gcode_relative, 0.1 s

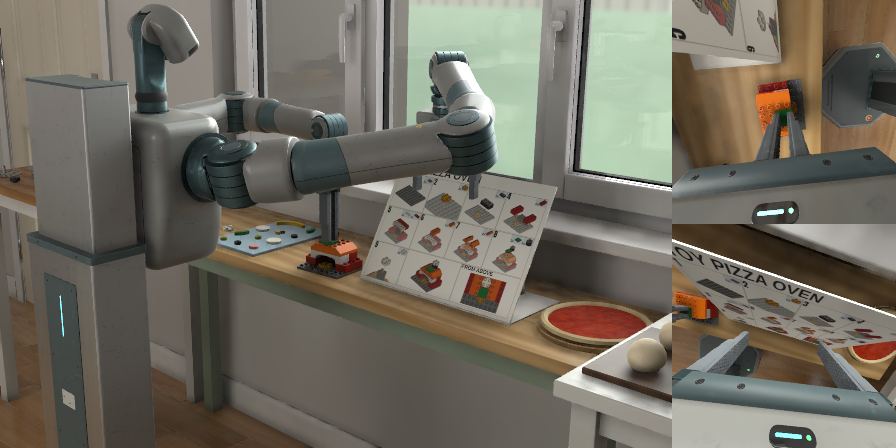R 543 -374 242, 0 0 -100, 13 -99 0, 128. L 499 -69 85, 0 0 -100, -100 -5 0, 13. Base. Camera -1018 -1534 692, 70 67 -26, 69 -72 0

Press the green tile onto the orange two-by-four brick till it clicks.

T1 G91 G1 X-0.4 Y0.1 Z0.3
T2 G91 G1 X0.0 Y0.0 Z-2.4
